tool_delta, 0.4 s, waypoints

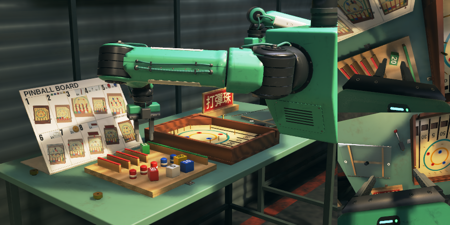R 358 270 1926, 0 100 1, -67 1 -74, 110. L -98 465 1569, 0 100 0, 96 0 29, 40. Base. Camera 519, -1 23 97, 100 2 0

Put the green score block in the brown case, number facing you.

R500500500 L501500528500500499500
